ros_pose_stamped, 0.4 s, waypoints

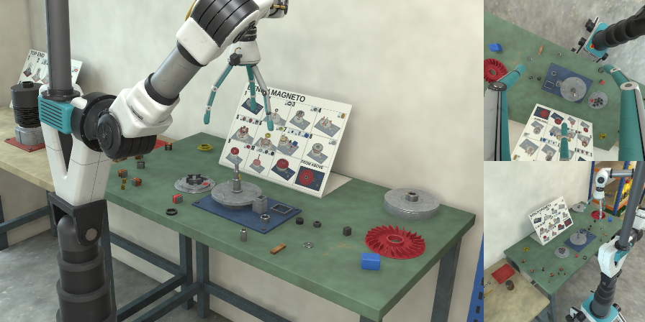R 381 -228 316, 0 0 -100, 0 100 0, 175, tips 0 -96 200, 83 48 200, -83 48 200. Base. Camera -632 -1268 791, 64 66 -38, 72 -69 1
pose: {position: {x: 0.3812, y: -0.2282, z: 0.3155}, orientation: {x: -0.001, y: -1.000, z: -0.001, w: 0.000}}
gripper: {position: 0.1749}
thumb: {thumb_x: 0.0000, thumb_y: -0.0962, thumb_z: 0.1996}
index: {index_x: 0.0832, index_y: 0.0480, index_z: 0.1996}
middle: {middle_x: -0.0832, middle_y: 0.0479, middle_z: 0.1996}
base: {forward: 0.0000, left: 0.0000, turn_left: 0.000}

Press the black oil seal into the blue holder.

pose: {position: {x: 0.3766, y: -0.2191, z: 0.3154}, orientation: {x: -0.001, y: -1.000, z: -0.001, w: 0.000}}
gripper: {position: 0.1676}
thumb: {thumb_x: 0.0000, thumb_y: -0.0872, thumb_z: 0.1996}
index: {index_x: 0.0757, index_y: 0.0435, index_z: 0.1996}
middle: {middle_x: -0.0757, middle_y: 0.0435, middle_z: 0.1996}
